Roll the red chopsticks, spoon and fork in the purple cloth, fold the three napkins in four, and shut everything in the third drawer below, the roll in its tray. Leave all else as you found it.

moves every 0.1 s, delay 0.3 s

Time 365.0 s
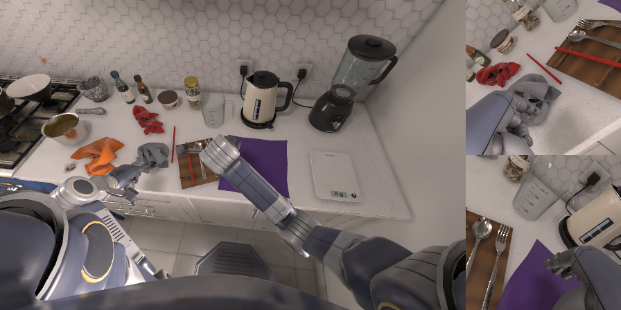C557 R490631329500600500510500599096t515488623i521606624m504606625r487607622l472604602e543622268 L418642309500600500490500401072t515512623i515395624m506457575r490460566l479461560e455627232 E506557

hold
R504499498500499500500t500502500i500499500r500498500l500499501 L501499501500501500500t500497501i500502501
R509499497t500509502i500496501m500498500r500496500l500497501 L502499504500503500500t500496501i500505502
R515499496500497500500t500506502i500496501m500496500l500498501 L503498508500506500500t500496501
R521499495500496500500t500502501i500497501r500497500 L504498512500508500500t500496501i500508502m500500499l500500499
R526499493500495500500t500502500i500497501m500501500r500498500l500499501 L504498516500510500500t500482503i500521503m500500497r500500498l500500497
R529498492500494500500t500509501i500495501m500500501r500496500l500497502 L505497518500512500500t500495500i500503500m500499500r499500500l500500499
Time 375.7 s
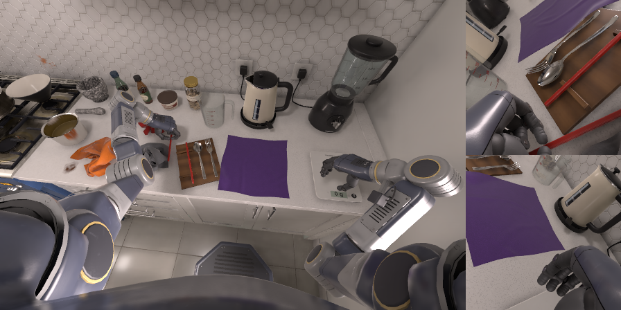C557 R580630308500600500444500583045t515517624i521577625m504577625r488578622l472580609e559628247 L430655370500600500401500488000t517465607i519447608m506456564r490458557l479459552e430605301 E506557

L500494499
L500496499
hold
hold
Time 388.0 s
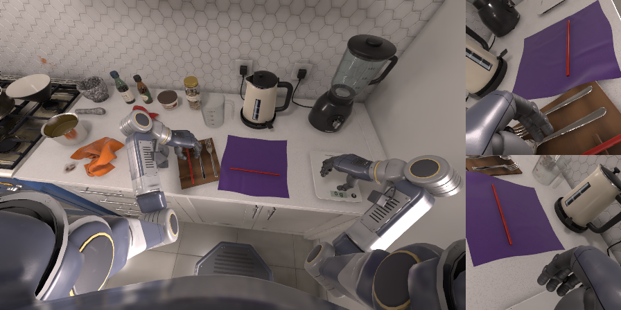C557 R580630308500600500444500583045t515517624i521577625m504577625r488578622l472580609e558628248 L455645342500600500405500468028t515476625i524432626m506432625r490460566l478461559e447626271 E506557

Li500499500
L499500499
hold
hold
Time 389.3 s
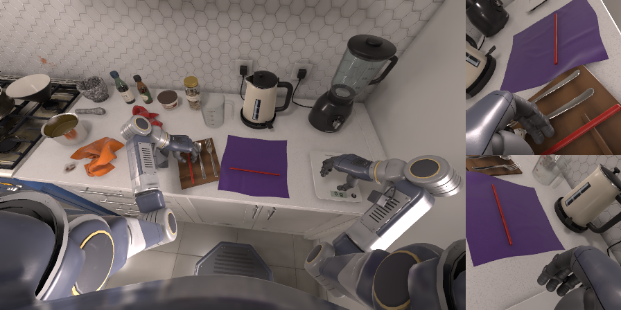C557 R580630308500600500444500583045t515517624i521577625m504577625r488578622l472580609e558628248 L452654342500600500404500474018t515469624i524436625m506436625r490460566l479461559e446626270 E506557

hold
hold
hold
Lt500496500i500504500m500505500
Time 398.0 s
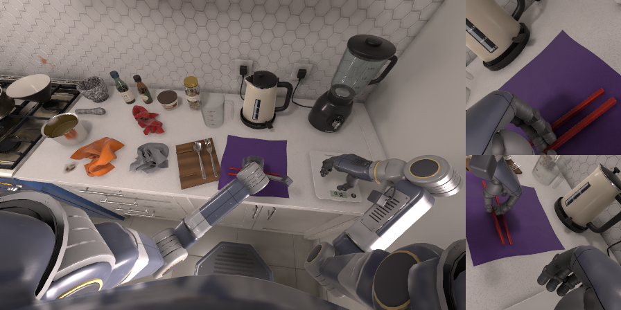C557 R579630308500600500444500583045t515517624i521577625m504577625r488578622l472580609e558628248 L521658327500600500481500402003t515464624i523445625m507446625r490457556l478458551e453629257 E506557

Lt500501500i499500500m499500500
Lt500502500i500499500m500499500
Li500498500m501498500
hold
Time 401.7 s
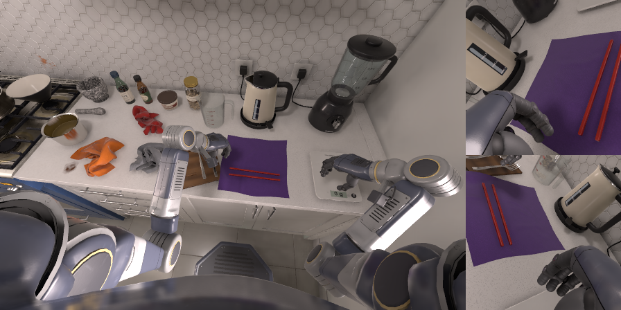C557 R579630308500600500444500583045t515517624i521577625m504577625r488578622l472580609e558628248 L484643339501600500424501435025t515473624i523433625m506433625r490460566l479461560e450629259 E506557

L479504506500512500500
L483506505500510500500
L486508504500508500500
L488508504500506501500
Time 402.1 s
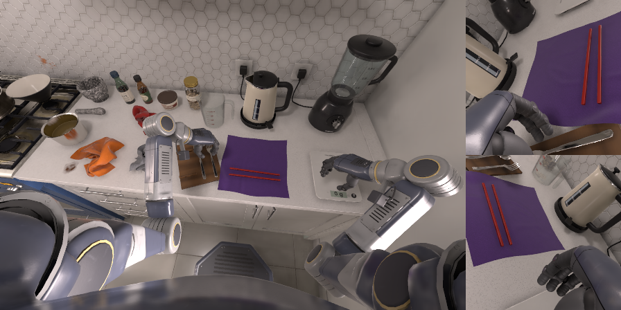C557 R580630308500600500444500583045t515517624i521577625m504577625r488578622l472580609e558628248 L471643344500600500410500457026t515474624i523433625m507432625r490460566l479461560e449626269 E506557

L490508503500505501500
L492506502500505500500
L494504501500504500500
L496502501
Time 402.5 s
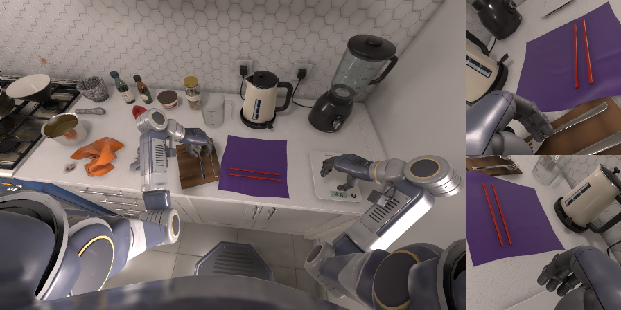C557 R580630308500600500444500583045t515517624i521577625m504577625r488578622l472580609e558628248 L465647346500600500405500468026t515474624i523433625m507432625r490460566l479461560e447625272 E506557

L498501500
hold
hold
hold
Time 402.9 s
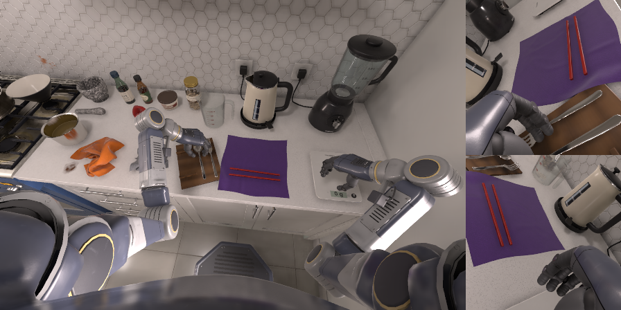C557 R580630308500600500444500583045t515517624i521577625m504577625r488578622l472580609e558628248 L463649347500600500404500472026t515474624i523433625m507432625r490460566l479461560e447625274 E506557

hold
hold
L501500498
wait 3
L499501500t500497500i500501500m500502500
L499504500500501500500t501493499i500503500m500504499r500500498l500500498
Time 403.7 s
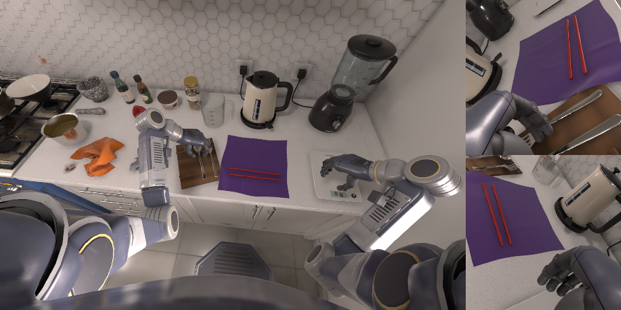C557 R580630308500600500444500583045t515517624i521577625m504577625r488578622l472580609e558628248 L463649347500600500404500472026t515474624i523433625m507432625r490460566l479461560e447625273 E506557

L499507499t500498500i500501500m500501500r499500500l501500500
L500510499t500495499i500503500m500503499r500500499l500500499
L500511499t499500500i500501500m500501500r500500501l500500501
L500511500t500496499i500503499m500503499r500500499l500500499
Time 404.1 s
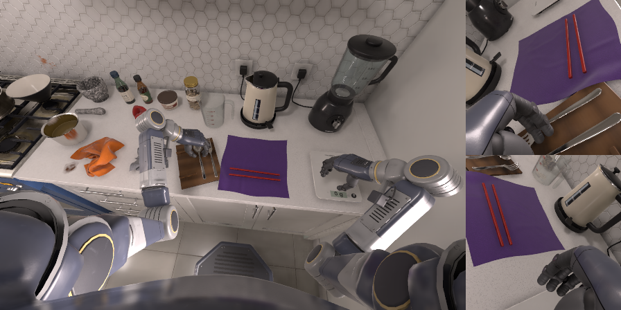C557 R580630308500600500444500583045t515517624i521577625m504577625r488578622l472580609e558628248 L463650347500600500404500473020t516469624i523434625m506435625r490460565l479461559e447625273 E506557

L499508500t500503501i501500500m500499501r500500501l500500501
L499505499501501499500i500499501
Li500499501
L500500499500500500500
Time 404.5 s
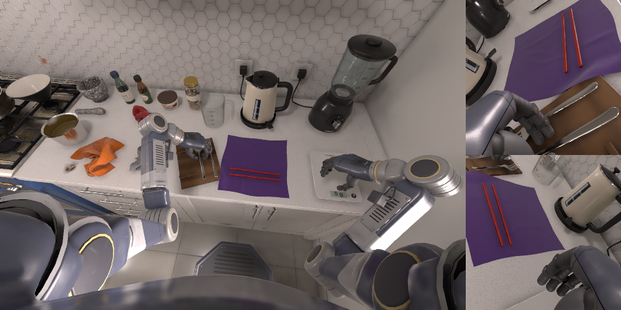C557 R580630308500600500444500583045t515517624i521577625m504577625r488578622l472580609e558628248 L463655347500600499404500473015t515467624i524437625m506437624r490460565l479461559e447625272 E506557

hold
hold
Lt500494500i500506500m500506500
hold
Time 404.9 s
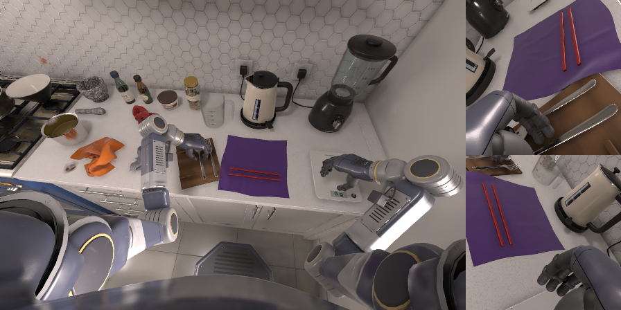C557 R580630308500600500444500583045t515517624i521577625m504577625r488578622l472580609e558628248 L463656347500600500404500474020t515471625i524436626m506435626r490460566l478461560e447625272 E506557

Lt500494500i500507500m500506500
Lt500494500i500507500m500506500
Lt500495500i500507500m500506500
Lt500498499i500502499m500506499
Lt500495498i499504498m500502499
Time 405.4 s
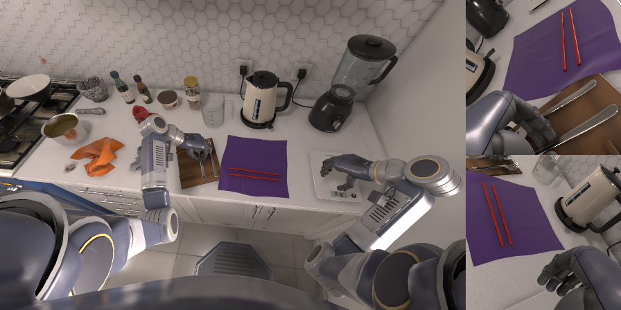C557 R580630308500600500444500583045t515517624i521577625m504577625r488578622l472580609e558628248 L463656347500600500404500474007t515464625i524442626m507442626r490460566l478461560e447625272 E506557

Lt501490497i499505498m499502498r500500498l501500498
Lt501485495i498507497m499503497r500500497
Lm499505497r500500497l501500497
Lt501487496r500500497
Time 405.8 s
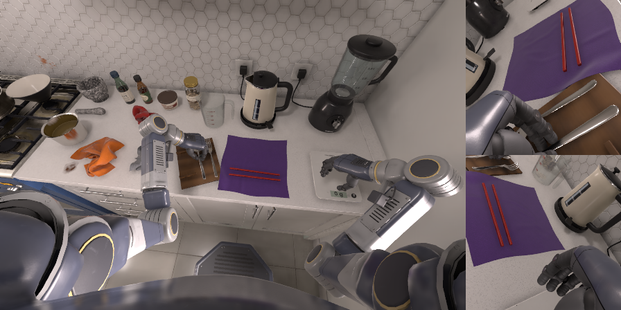C557 R579630308500600500444500583045t515517624i521577625m504577625r488578622l472580609e558628248 L463656347500600500404500474004t515464625i524445626m507446626r490460566l478461560e447625272 E506557

Li499507498r500500497l501500497
Lt502488496r500500497
hold
Lr500500497l500500498
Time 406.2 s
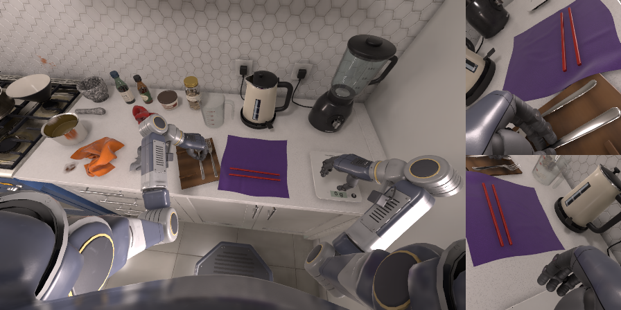C557 R580630308500600500444500583045t515517624i521577625m504577625r488578622l472580609e558628248 L463656347500600500404500474002t515462624i524445625m506445625r490460563l479461557e447625272 E506557

hold
hold
L500497499r500499498l500499498
L500494499
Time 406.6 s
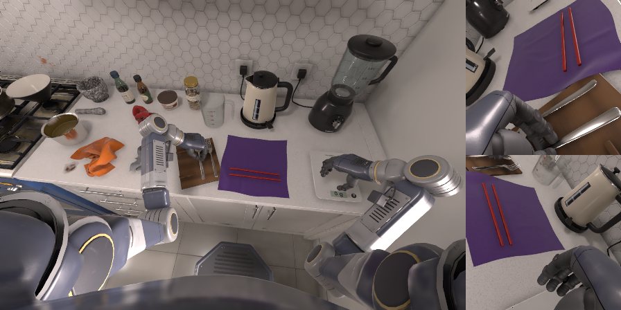C557 R580630308500600500444500583045t515517624i521577625m504577625r488578622l472580609e558628248 L463656347500600500404500474001t515462624i525445626m506445625r490460560l479461554e447625272 E506557

L500491499t501492497m500504498
L499488499t500498499i499502499m500501500r499498500l500499500
L499486499t500497499i499503499l500499501
L500486499t500495499m500502500
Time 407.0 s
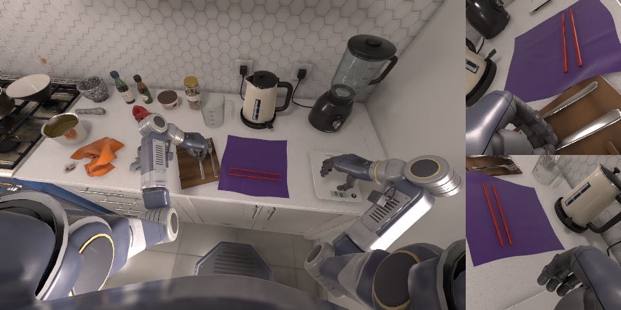C557 R579630308500600500444500583045t515517624i521577625m504577625r488578622l472580609e558628248 L463654347500600500404500474000t516457623i524448625m506448624r491459557l479460552e447625272 E506557

L500488499t501494498i499504499m500502499
L500492499t501493497i499505498m500503498l500500499
L500496499r500499499
Lt501493498m500503499l500499499
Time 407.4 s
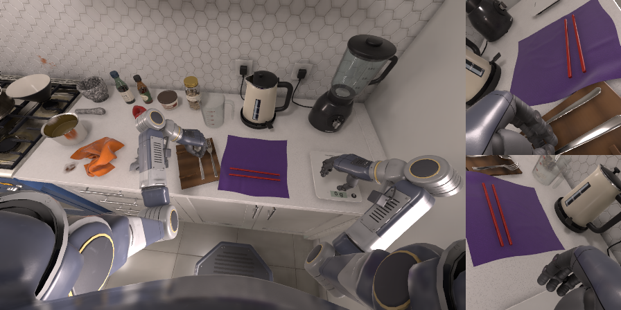C557 R580630308500600500444500583045t515517624i521577625m504577625r488578622l472580609e558628248 L463649347500600500404500474000t515457623i524448625m506448624r490458557l478459552e447625274 E506557

Lt500500501i499501500m500499501r500499498l500499499
Lr500501501l501500501
hold
Lt500505501i501494501m500501499
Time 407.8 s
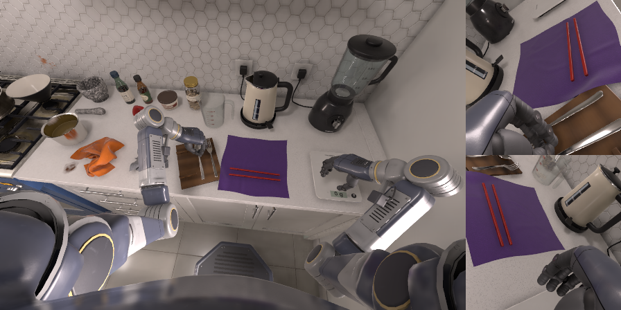C557 R580630308500600500444500583045t515517624i521577625m504577625r488578622l472580609e558628248 L463647347500600500404500474000t515456623i524449625m506449624r490457557l478458551e447625274 E506557

Lt500520504i501477504m499511485r500500502l501501501
Lt498537503i496459502m499513466r500502503l500500501
Lt500544499i492458497m500507457r500503504l500501503
Lt501531497i493472495m501498468r500502504l500501503
Lt501521496i495485496r500501503l501503504
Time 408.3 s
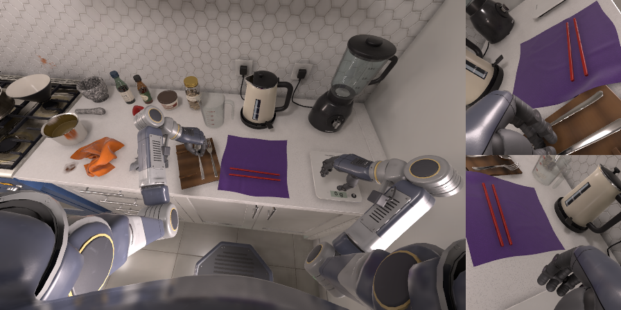C557 R579630308500600500444500583045t515517624i521577625m504577625r488578622l472580609e558628248 L463647347500600500404500474003t515464625i525440628m506452620r490458558l479459552e447624275 E506557

Lm501497495r500500502l501502503
Lr500500502
Lt500499500i499502500l500500501
Lr500499502
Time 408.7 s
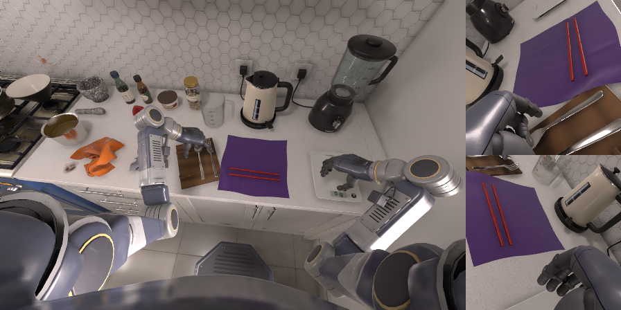C557 R580630308500600500444500583045t515517624i521577625m504577625r488578622l472580609e558628248 L463647347500600500404500474068t515509624i516395624m506457575r490461563l479461557e447625274 E506557

Lt500495501i500503500l500499502
L499500500l500499501
Lt500495501i500500499l500499501
L499501500t500495501
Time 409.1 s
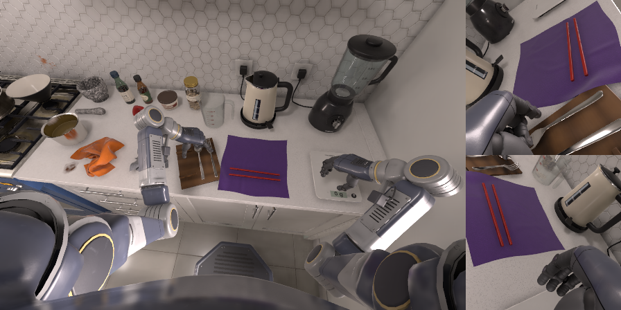C557 R580630308500600500444500583045t515517624i521577625m504577625r488578622l472580609e558628248 L463647347500600500404500474067t515510623i515400625m506456574r490460565l479462558e447625274 E506557

Lt500491502i500502501m500500497r500500497l500500498
L499501499500501500500t500496500i500497499m500501500r500501500l501500500
Li500501498m500500501r500500501l500500501
L500500500t500500499i500498499
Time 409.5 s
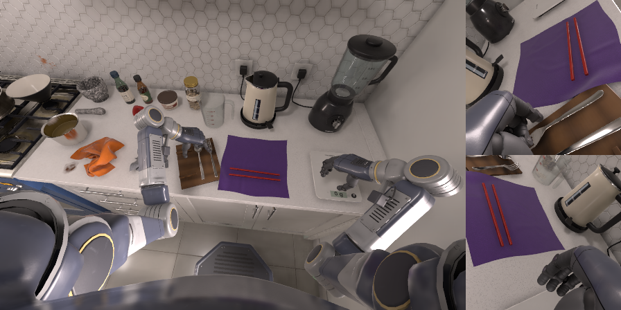C557 R580630308500600500444500583045t515517624i521577625m504577625r488578622l472580609e558628248 L463647347500600500404500474059t515504625i515406627m506456574r490460566l479461559e447624275 E506557

L500500500t500498499i500504499
L499501500t500496499
Lt500496497i500506497
L499500500t500494493i500504495
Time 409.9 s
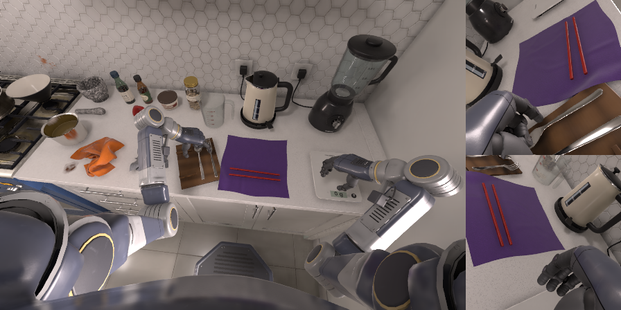C557 R580630308500600500444500583045t515517624i521577625m504577625r488578622l472580609e558628248 L463648348500600500403500474054t515500625i515406626m506456574r490460566l479461560e447624275 E506557

L499501500501501500500i500505492
Lt500497494i500504492
Lt500495491i500504493
L500501500t500494491i500504492
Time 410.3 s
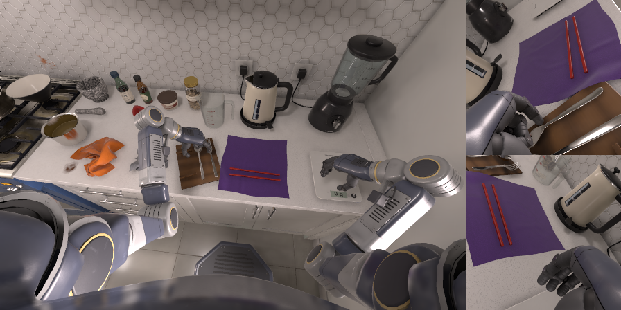C557 R580630308500600500444500583045t515517624i521577625m504577625r488578622l472580609e558628248 L463648348500600500403500475045t516494621i515413623m506456575r490460567l478461560e446624275 E506557

L499501500t499498499i499502500r500500499
Lt499496500i500505499m500500498r500500498l501500498
L499500500t501496496i501504496m500501500r500500499l501500500
L499501500500501500500t501497495i501502494r500500501
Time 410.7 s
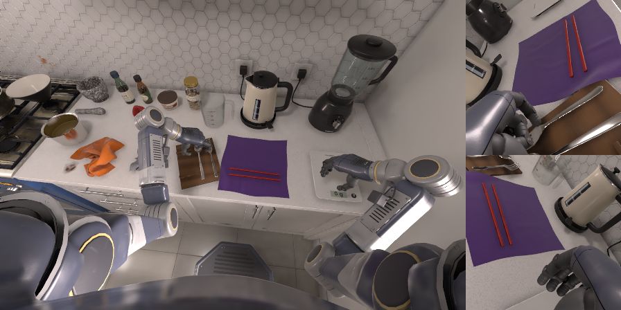C557 R580630308500600500444500583045t515517624i521577625m504577625r488578622l472580609e558628248 L462649348500600501403500475034t516486610i516420611m506456575r490460566l478461560e446624275 E506557

Lt501495496i501504496m500500501r500500501l500500501
L500500499
L500501500t501495499i501505500
Li501505500
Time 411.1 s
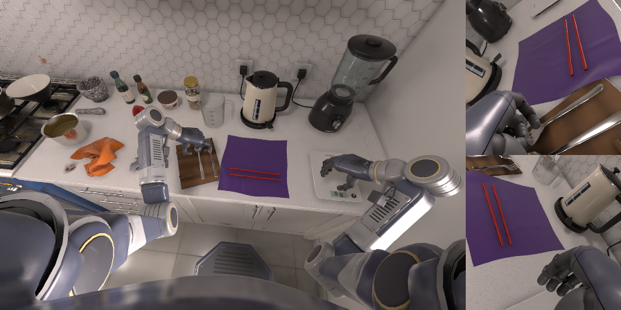C557 R580630308500600500444500583045t515517624i521577625m504577625r488578622l472580609e558628248 L462649349500600500403500476028t516483608i516423608m506457574r490460566l479461559e446624276 E506557

L499502500t500498500i500505500
L499504499i500505500
L499506499t500497500i500504500
L500507499
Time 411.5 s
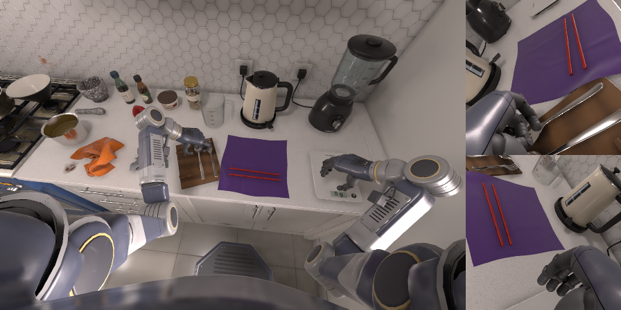C557 R580630308500600500444500583045t515517624i521577625m504577625r488578622l472580609e558628248 L462650349500600500403500476020t517478606i517429607m506456575r490460566l479461560e446624276 E506557

L500507499t501496500i500503500
L500508499t501497500
L499508499t500497500
L499507499t500501500i500501500
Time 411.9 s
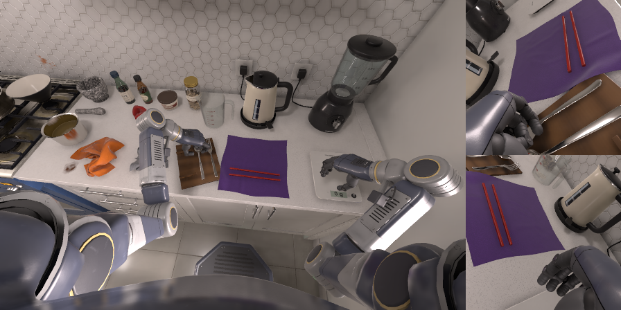C557 R580630308500600500444500583045t515517624i521577625m504577625r488578622l472580609e558628248 L462653349500600500403500476015t517475606i517434607m506456575r490460566l479461560e446624275 E506557

L500507499t500498499i501504499m500500498r500500498l500500498
L500506499t500501500i500501500m500500499r499500500l500500499
L500506499t500497499i500502499m500500499r500500499
L500506499t500499501i499498501m500500501r500500501l500500501
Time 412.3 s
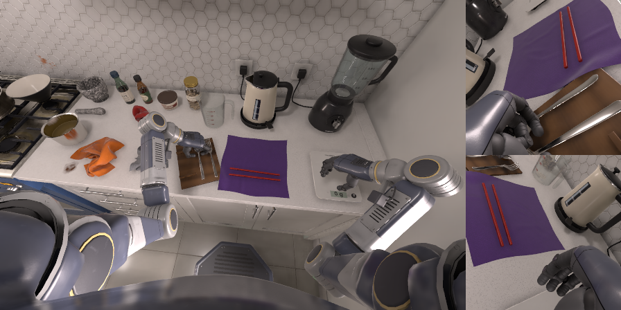C557 R579630308500600500444500583045t515517624i521577625m504577625r488578622l472580609e558628248 L462656349500600500403500476011t517472606i518436607m506456575r490460566l479461560e446625274 E506557

L500506499
L500504499
L500502499
hold
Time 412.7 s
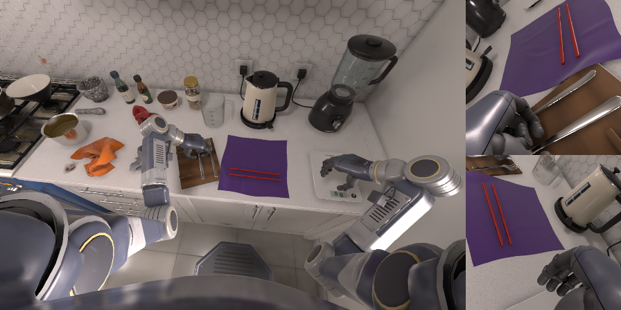C557 R580630308500600500444500583045t515517624i521577625m504577625r488578622l472580609e558628248 L462659349500600500403500476008t517470606i518438607m506456573r490460565l479461559e446625273 E506557

hold
hold
L499500499
hold
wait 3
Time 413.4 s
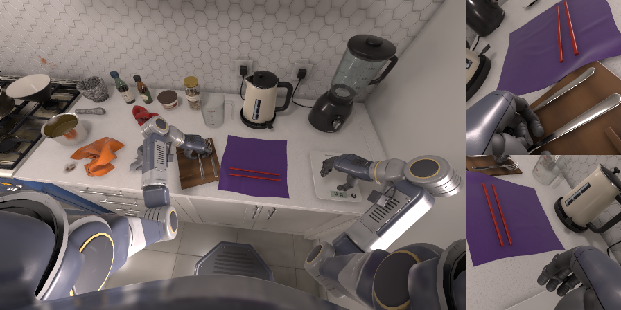C557 R579630308500600500444500583045t515517624i521577625m504577625r488578622l472580609e558628248 L462661349500600500403500476009t517470607i518436608m506456574r490460566l478461560e446625273 E506557

hold
L500500499
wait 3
Lt500495500i500505500
hold
Li501505500
Lt500498500i501506500
hold
Lt500498500i500506500
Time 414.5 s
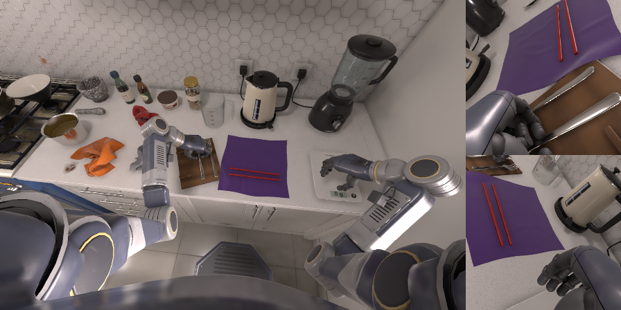C557 R580630308500600500444500583045t515517624i521577625m504577625r488578622l472580609e558628248 L462661349500600500403500476003t517466607i518440608m506456574r490460566l478461560e446625273 E506557

Li500505499
Lt500497499
Lt500500498i500502498
Lt501498498i501503498m500500497r500500498l500500498
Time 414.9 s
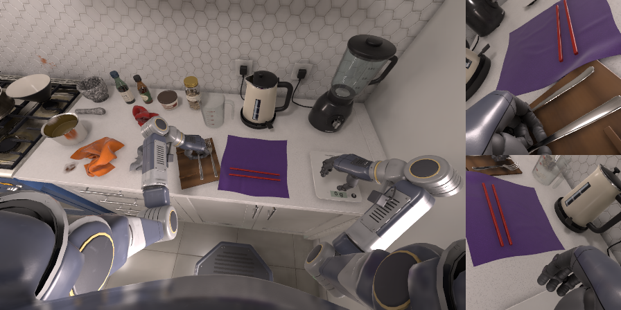C557 R580630308500600500444500583045t515517624i521577625m504577625r488578622l472580609e558628248 L462661349500600500403500476000t517464607i519447609m507456574r490460566l478461560e446625273 E506557

L500500499t501496498i501505497r500500497l501500497
Lm500500497r500500497
Lm500500497r500500497l501499497
Lt500497499m500500497r500500497
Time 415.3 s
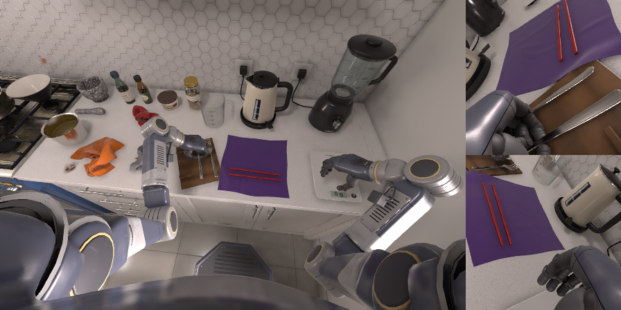C557 R580630308500600500444500583045t515517624i521577625m504577625r488578622l472580609e558628248 L462661349500600500403500476000t518463605i519449607m507456572r490460565l478461559e446625273 E506557

Lm500500497r500500497l500500498
L500500499m500500497r500500497l500500498
Lm500500497l500500498
Lt501496499m500500497r500499497l500499498
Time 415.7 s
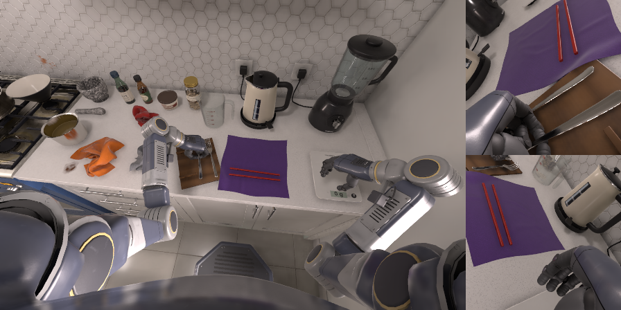C557 R580630308500600500444500583045t515517624i521577625m504577625r488578622l472580609e558628248 L462661349500600500403500476000t518462605i520450606m507456569r490460561l479460555e446625273 E506557

Lm500500497l500499498
L499500499m500499498
Lm500499498r500499499l500499499
hold
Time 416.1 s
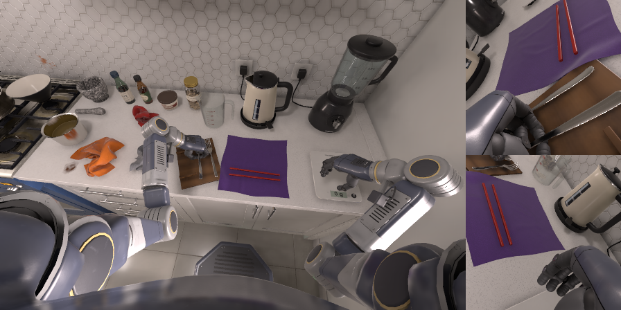C557 R580630308500600500444500583045t515517624i521577625m504577625r488578622l472580609e558628248 L462661349500600500403500476000t518461605i520450607m507456565r490459558l479459553e446625273 E506557

Lr499499499
L500500499r499499499
Lr500498499
hold
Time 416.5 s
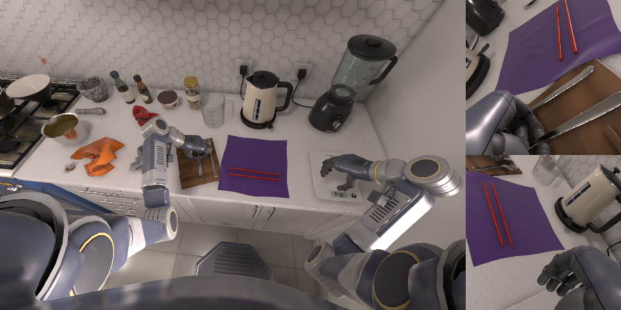C557 R580630308500600500444500583045t515517624i521577625m504577625r488578622l472580609e558628248 L462661349500600500403500476000t518461606i519450607m507455563r490458557l478458551e446625273 E506557

hold
hold
L500500499
hold
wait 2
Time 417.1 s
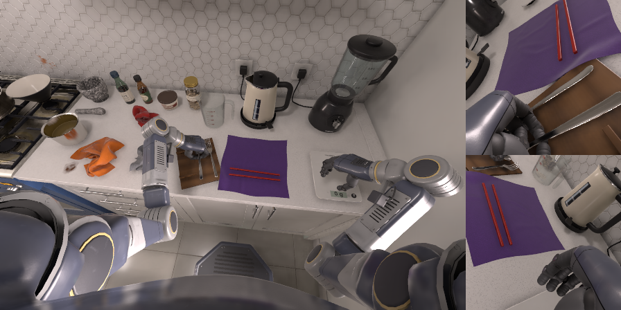C557 R580630308500600500444500583045t515517624i521577625m504577625r488578622l472580609e558628248 L462662349500600500403500476000t518461606i519450607m507455562r490457556l478458551e446625273 E506557

hold
L500500499
hold
hold
L499500499
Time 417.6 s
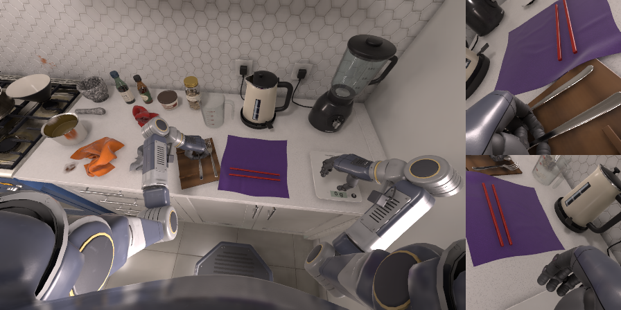C557 R580630308500600500444500583045t515517624i521577625m504577625r488578622l472580609e558628248 L462662349500600500403500476000t518461606i519450607m507455562r490457556l478458551e446625273 E506557

hold
hold
hold
hold
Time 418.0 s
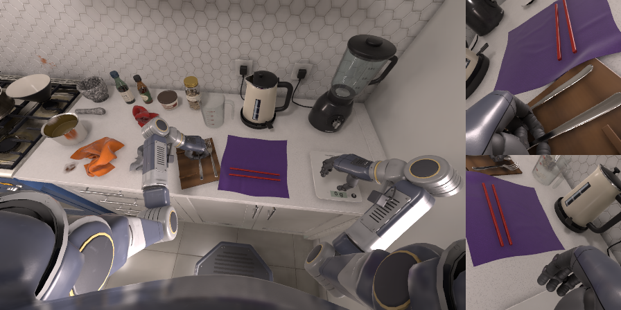C557 R580630308500600500444500583045t515517624i521577625m504577625r488578622l472580609e558628248 L462662349500600500403500476000t518461606i519450607m507455562r490457556l478458551e446625273 E506557

L500500499
hold
hold
hold
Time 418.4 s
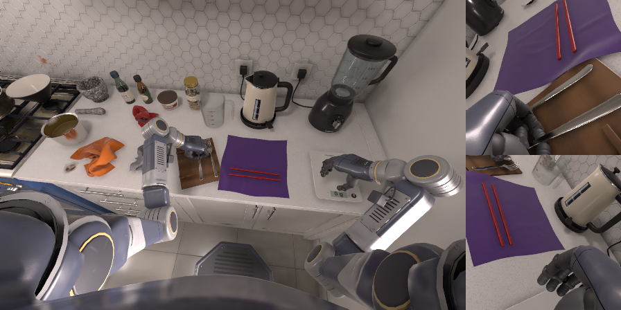C557 R580630308500600500444500583045t515517624i521577625m504577625r488578622l472580609e558628248 L462662349500600500403500476000t518461606i519450607m507455562r490457556l478458551e446625273 E506557

L500500499
hold
hold
hold
hold
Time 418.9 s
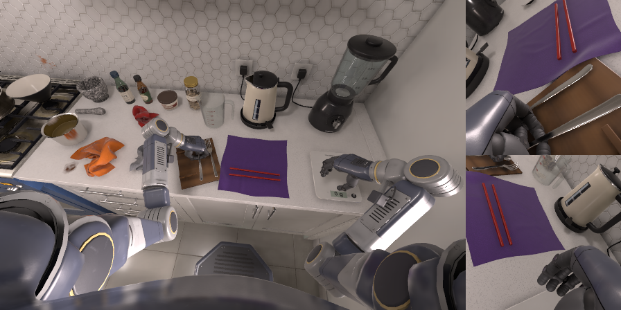C557 R580630308500600500444500583045t515517624i521577625m504577625r488578622l472580609e558628248 L462662349500600500403500476000t518461606i520450607m507455562r490457556l478458551e446625273 E506557

hold
L500501499
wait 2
L500500499
Lt500498499i500501500m500500502r500501502l500501501
Lt499500500i500496501m500501507r500501503l501503503
Lt500502501i499493502r500503508l501502507
Lm499501509r500502505
Li499494502m499500506l500500504
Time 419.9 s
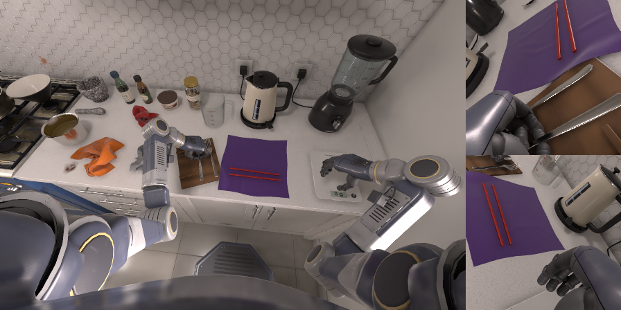C557 R580630308500600500444500583045t515517624i521577625m504577625r488578622l472580609e558628248 L462662349500600500403500476000t518461606i520450607m507455564r490457557l478459552e446625273 E506557

Lt500503500i499493501m500500502r500500502l500500502
Li499494501m500499502
Li499495501m500500502r500500502
Li499497501m500500503r500500502
